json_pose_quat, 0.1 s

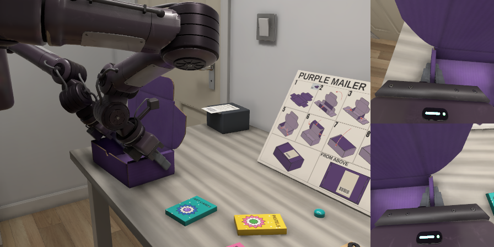R 469 -101 878, 64 -6 -77, -9 -100 0, 9. L 481 109 873, 62 -6 -78, -9 -100 0, 9. Base. Camera -92 -834 1269, 63 72 -30, 75 -66 -2
{"right": {"position": [0.469, -0.101, 0.878], "rotation": [0.016, 0.939, -0.042, 0.341], "gripper": 0.009}, "left": {"position": [0.481, 0.109, 0.873], "rotation": [0.017, 0.943, -0.045, 0.330], "gripper": 0.009}, "base": [0.000, 0.000, 0.000]}

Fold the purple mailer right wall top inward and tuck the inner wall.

{"right": {"position": [0.467, -0.102, 0.862], "rotation": [0.015, 0.939, -0.038, 0.343], "gripper": 0.008}, "left": {"position": [0.483, 0.110, 0.874], "rotation": [0.015, 0.938, -0.046, 0.342], "gripper": 0.004}}
